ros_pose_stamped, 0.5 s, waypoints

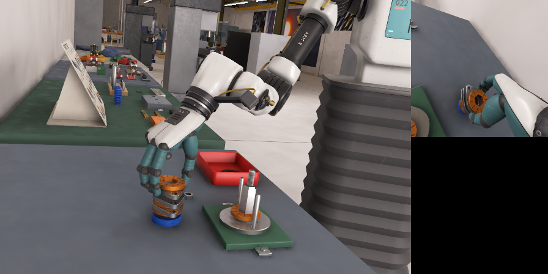R 539 -458 72, 0 -1 -100, 81 -59 0, 51, tips 15 13 124, 24 80 125, 6 79 125, -10 42 56, -22 42 51. Base. Camera 1173 -292 333, -95 -17 -25, -20 97 11
pose: {position: {x: 0.5387, y: -0.4577, z: 0.0720}, orientation: {x: 0.891, y: 0.455, z: -0.003, w: 0.002}}
gripper: {position: 0.0513}
thumb: {thumb_x: 0.0152, thumb_y: 0.0135, thumb_z: 0.1244}
index: {index_x: 0.0239, index_y: 0.0802, index_z: 0.1253}
middle: {middle_x: 0.0062, middle_y: 0.0794, middle_z: 0.1251}
ring: {ring_x: -0.0101, ring_y: 0.0424, ring_z: 0.0559}
little: {little_x: -0.0220, little_y: 0.0415, little_z: 0.0507}
base: {forward: 0.0000, left: 0.0000, turn_left: 0.000}

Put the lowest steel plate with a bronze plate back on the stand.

pose: {position: {x: 0.5367, y: -0.4479, z: 0.1220}, orientation: {x: 0.888, y: 0.459, z: -0.003, w: 0.000}}
gripper: {position: 0.0369}
thumb: {thumb_x: 0.0160, thumb_y: 0.0345, thumb_z: 0.1204}
index: {index_x: 0.0226, index_y: 0.0693, index_z: 0.1236}
middle: {middle_x: 0.0062, middle_y: 0.0685, middle_z: 0.1225}
ring: {ring_x: -0.0102, ring_y: 0.0426, ring_z: 0.0557}
little: {little_x: -0.0215, little_y: 0.0415, little_z: 0.0510}
base: {forward: 0.0002, left: 0.0001, turn_left: 0.000}
